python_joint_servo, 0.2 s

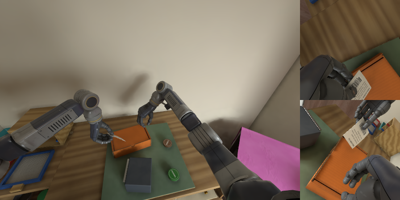R joints 10 72 -40 35 75 -97 -83, 609 -88 136, 0 0 -100, -18 98 0, 13, tips 15 33 124, 24 60 125, 6 61 125, -10 40 67, -21 39 59. L joints 29 84 -79 78 83 -97 149, 543 102 169, 13 -63 -77, 16 -75 64, 0, tips 15 -42 123, 21 -61 125, 4 -51 125, -12 -52 122, -28 -53 109. Torso joints 615. Base. Camera 122 -17 645, 81 -16 -57, -19 -98 0
right.servo_j([0.167, 1.263, -0.689, 0.602, 1.309, -1.684, -1.448])
right.gripper.move(0.013)
right.move_thumb(0.015, 0.033, 0.124)
right.move_index(0.024, 0.060, 0.125)
right.move_middle(0.006, 0.061, 0.125)
right.move_ring(-0.010, 0.040, 0.067)
right.move_little(-0.021, 0.039, 0.059)
left.servo_j([0.512, 1.461, -1.371, 1.359, 1.449, -1.698, 2.604])
left.gripper.move(0.000)
left.move_thumb(0.015, -0.042, 0.123)
left.move_index(0.021, -0.061, 0.125)
left.move_middle(0.004, -0.051, 0.125)
left.move_ring(-0.012, -0.052, 0.122)
left.move_little(-0.028, -0.053, 0.109)
torso.move(0.615)
base.move(0.000, 0.000, 0.000)

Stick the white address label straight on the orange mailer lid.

right.servo_j([0.166, 1.263, -0.690, 0.603, 1.309, -1.684, -1.447])
right.move_ring(-0.010, 0.040, 0.066)
left.servo_j([0.373, 1.464, -1.366, 1.219, 1.427, -1.678, 2.593])
left.move_thumb(0.015, -0.046, 0.123)
left.move_index(0.021, -0.059, 0.124)
left.move_middle(0.004, -0.047, 0.124)
left.move_ring(-0.012, -0.050, 0.122)
left.move_little(-0.027, -0.052, 0.109)
